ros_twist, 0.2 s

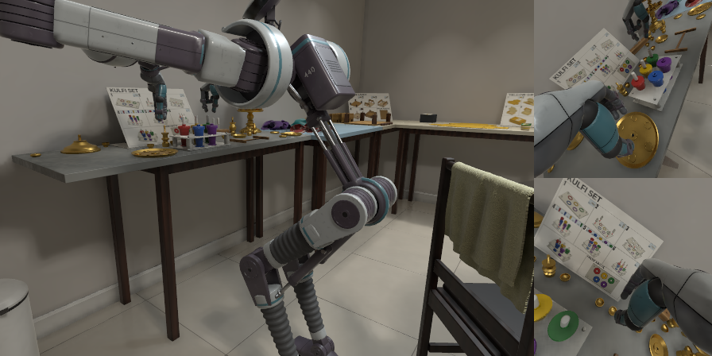R 712 -228 988, 1 3 -100, 100 6 1, 14, tips 21 34 153, 23 82 155, 9 54 91. L 565 163 975, 0 0 -100, -80 60 0, 57, tips 21 -19 153, 34 -97 154, 9 -97 155. Base. Camera -550 932 1047, 60 -77 -24, -79 -61 0

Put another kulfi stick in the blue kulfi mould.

right_twist: {linear: {x: 0.150, y: -0.172, z: -0.010}, angular: {x: -0.01, y: 0.01, z: -0.03}}
right_gripper: {position: 0.014}
right_thumb: {thumb_x: 0.000, thumb_y: 0.000, thumb_z: 0.000}
right_index: {index_x: 0.000, index_y: 0.000, index_z: 0.000}
right_middle: {middle_x: 0.000, middle_y: 0.000, middle_z: 0.006}
left_twist: {linear: {x: 0.000, y: 0.000, z: 0.000}, angular: {x: 0.00, y: 0.00, z: 0.00}}
left_gripper: {position: 0.057}
left_thumb: {thumb_x: 0.000, thumb_y: 0.000, thumb_z: 0.000}
left_index: {index_x: 0.000, index_y: 0.000, index_z: 0.000}
left_middle: {middle_x: 0.000, middle_y: 0.000, middle_z: 0.000}
cmd_vel: {linear: {x: 0.000, y: 0.000}, angular: {z: 0.00}}
